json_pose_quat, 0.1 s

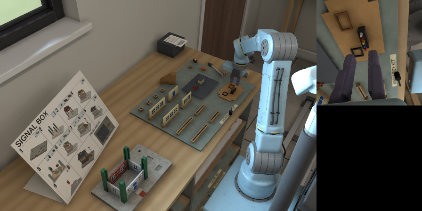R 336 -342 82, 0 0 -100, -100 2 0, 20. Base. Camera -74 863 1062, 43 -60 -68, -82 -58 0
{"arm": {"position": [0.336, -0.342, 0.082], "rotation": [0.000, 0.700, -0.714, -0.003], "gripper": 0.020}, "base": [0.000, 0.000, 0.000]}

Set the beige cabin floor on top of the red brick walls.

{"arm": {"position": [0.337, -0.346, 0.077], "rotation": [0.001, 0.700, -0.714, 0.002]}}
